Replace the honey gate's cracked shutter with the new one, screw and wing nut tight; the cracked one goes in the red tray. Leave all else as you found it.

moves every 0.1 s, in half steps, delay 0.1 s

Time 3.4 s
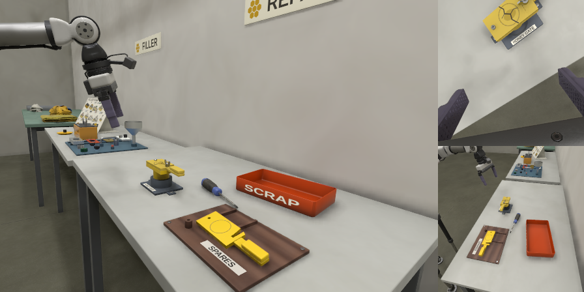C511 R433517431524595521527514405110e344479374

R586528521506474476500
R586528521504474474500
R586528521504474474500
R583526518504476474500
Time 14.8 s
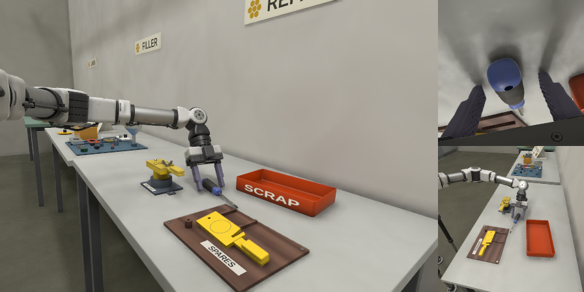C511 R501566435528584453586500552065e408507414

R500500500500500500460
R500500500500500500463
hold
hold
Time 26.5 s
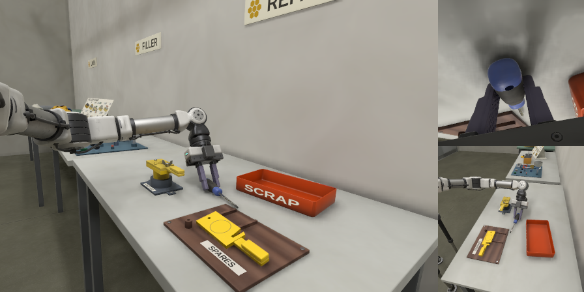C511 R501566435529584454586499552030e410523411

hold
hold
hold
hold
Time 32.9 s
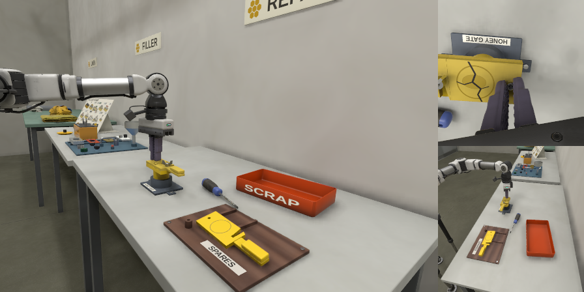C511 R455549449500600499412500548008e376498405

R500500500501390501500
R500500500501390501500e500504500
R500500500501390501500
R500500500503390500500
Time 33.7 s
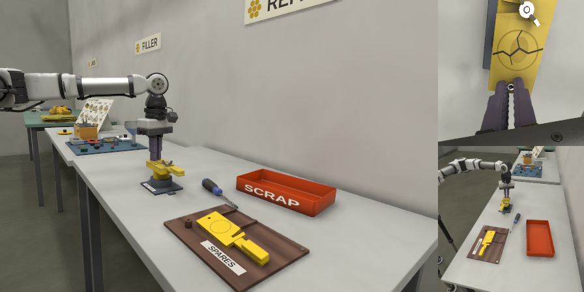C511 R455549449499600499461499408008e376497405

R501500501503390500500
R501500501503390500500
R501500501503390500500
R501500501503390500500
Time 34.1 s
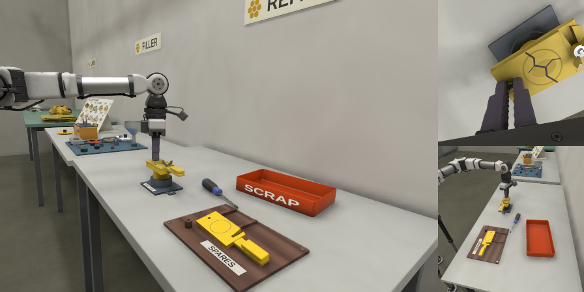C511 R455549449499600499542499409008e376496405

R501500501503390500500
R501500501501390501500
R501500501501390501500
R500500503503388503500
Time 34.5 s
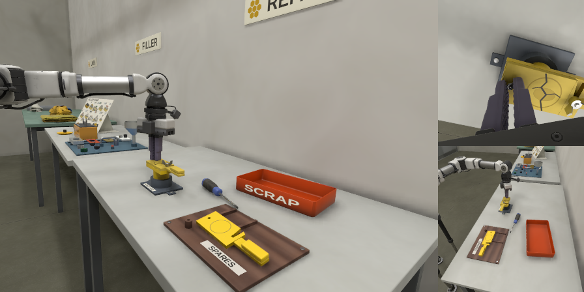C511 R455549449499600498595500470008e376495405

R500500503503388503500
R500500503504390501500
R501500501503390500500
R500500500501390501500
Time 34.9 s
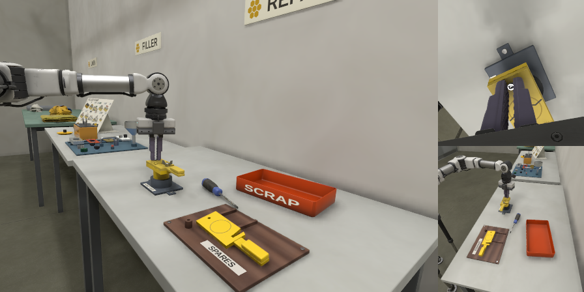C511 R455549449499600499586501550008e377494405

R499500501501390501500
R499500501501390501500
R499500501503388500500
R500500500503396503500
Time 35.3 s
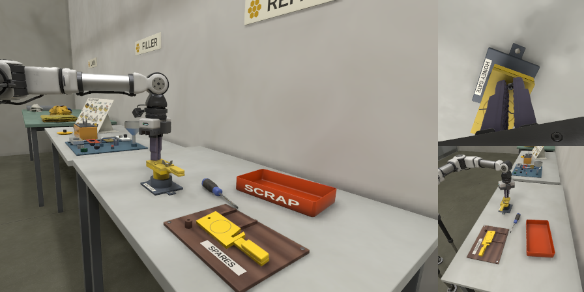C511 R455549449500600498521502598008e377492405

R500500500501436501500
R500500500501478501500
hold
R500500500500500500500
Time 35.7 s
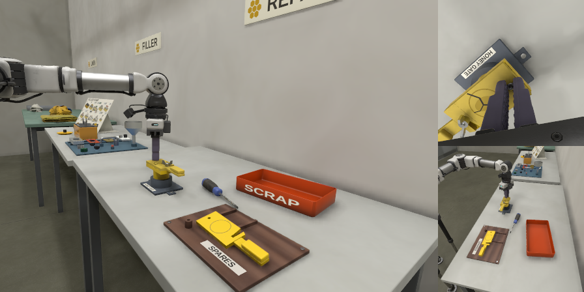C511 R455549449499600499482501598008e376491405

R500500500500500500510
R500500500500500500509
hold
hold
R500500500500508500500
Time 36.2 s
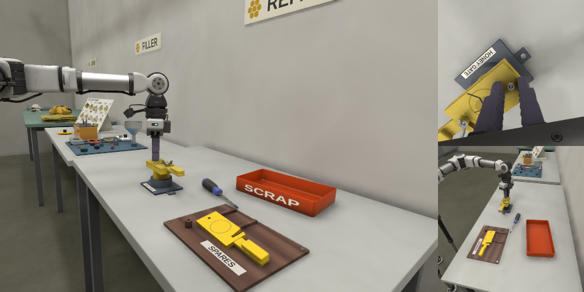C511 R455549449499600499481501598017e376491405

R500500500500546500500
R500500500499588499500
R500500500499606499500
R499500501499610499500
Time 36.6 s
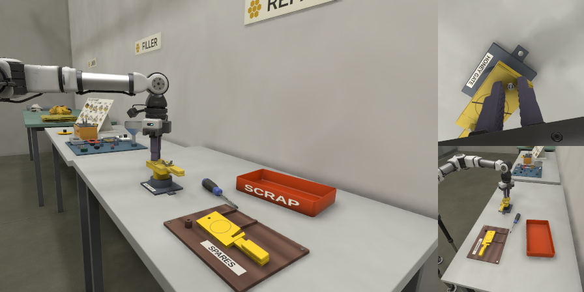C511 R455549449499600499516501599017e376491405

R500500500500612500500
R500500500500610500500
R500500500497610500500
R500500500497610500500
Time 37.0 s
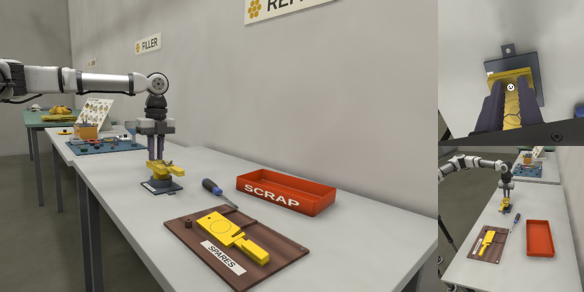C511 R455549449499600499583501555017e376492405

R500500500499610499500
R500500500499610499500
R500500500499612499500
R501500501499612499500
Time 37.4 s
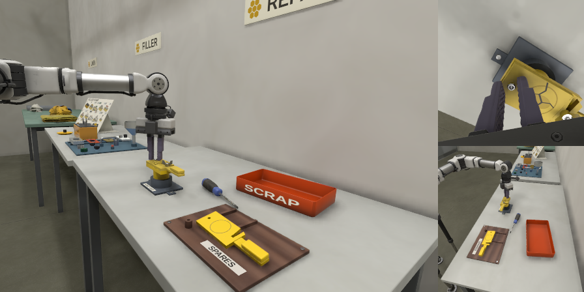C511 R455549449499600499599501486017e376492405

R500500500499610499500
R500500500499610499500
R500500500499610499500
R500500500500610500500
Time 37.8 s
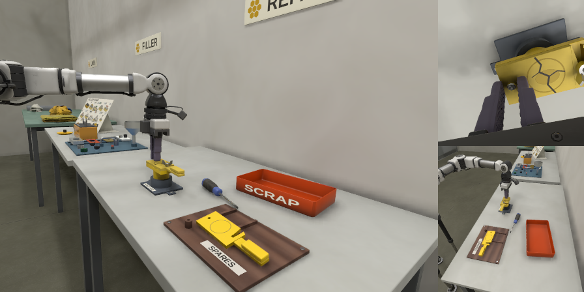C511 R455549449499600499546500411017e376493405

R500500500500610500500
R500500500497610500500
R500500500497610500500
R500500500499610499500
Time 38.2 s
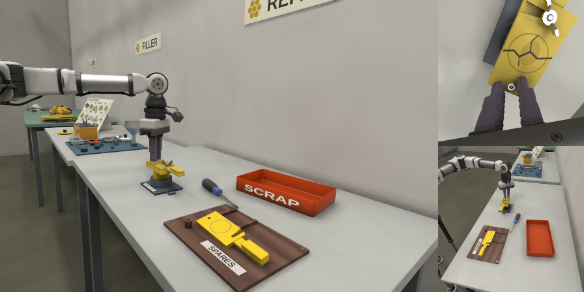C511 R455549449499600499466499406017e376493405

R500500500499610499500
R500500500499612499500
R501500499497612500500
R500500500499610501500
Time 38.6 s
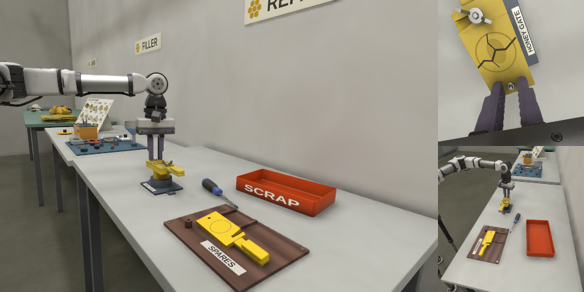C511 R455549449500600499407500462017e376493405

R500500500500610500500
R500500500499610499500
R500500500499610499500
R500500500499602499483
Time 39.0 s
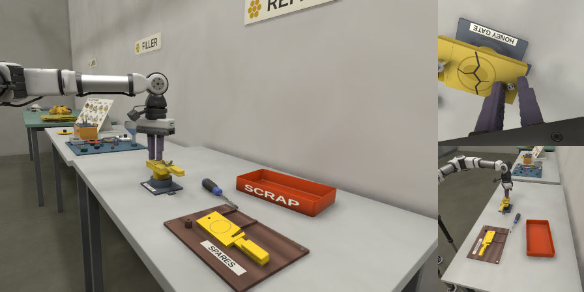C511 R455549449500600499406500534017e376494405

R500500500500564500500
R500500500500524500500
Re504530504
hold
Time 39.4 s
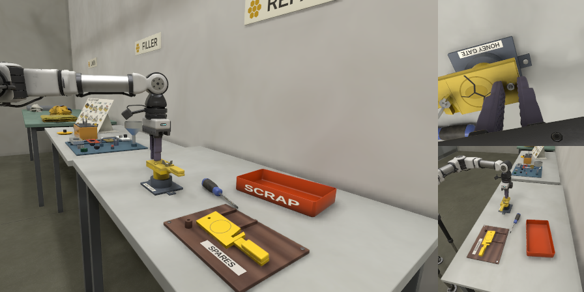C511 R455549449500600499442501581017e376494405

hold
R500502500500492500500
R500502500501452501500
R500502500501412501500
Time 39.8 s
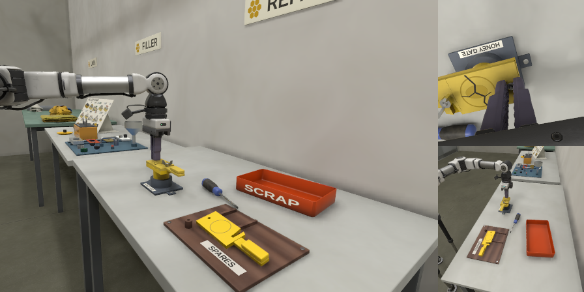C511 R455549449500600499440501580008e376496405

R500502500501394501500
R500500500501390501500
R500502500501388501500
R500502500501388501500
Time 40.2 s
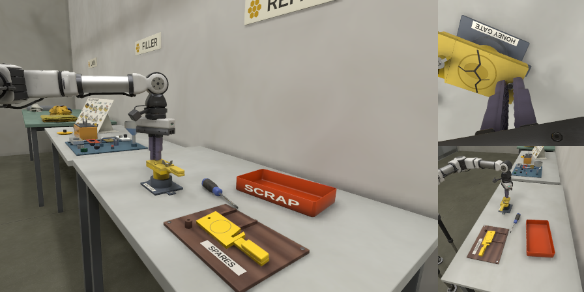C511 R455549449500600499402500519008e376495405

R500502500501390501500
R500500500501390501500
R500500500501390501500
R500500500501390501500
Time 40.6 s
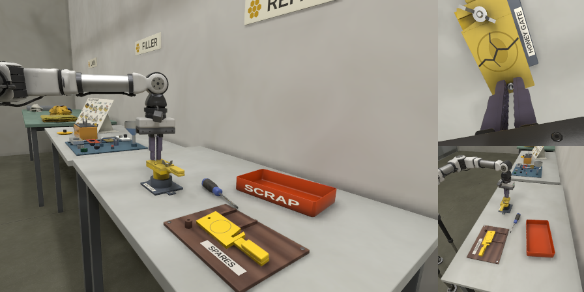C511 R455549449499600499420499440008e376493405

R501500501503390500500
R501502501503390500500
R501500501503388500500
R501500501503388500500
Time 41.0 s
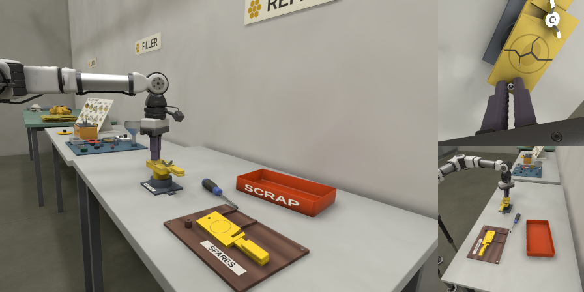C511 R455549449499600499491499400008e376492405

R501500501503390500500
R501500501503390500500
R501500501501390501500
R501500501503390503500
